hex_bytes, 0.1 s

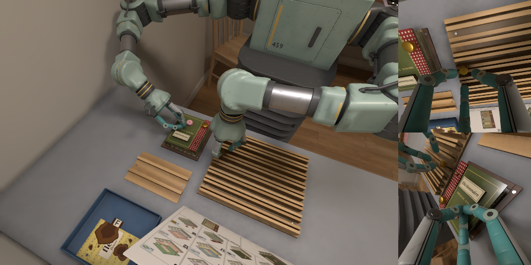R -53 540 426, 68 67 -31, -61 75 27, 0, tips 0 -10 146, 6 1 145, -7 1 145. L 87 513 315, 0 100 0, 100 0 -7, 32, tips 0 24 146, 21 -13 147, -21 -12 146. Base. Camera 588, 2 81 59, 100 -2 0

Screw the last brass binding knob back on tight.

800800800800800800FFF800800800800800800800800800800800800800800800C5B800800800800800800800800800800800800
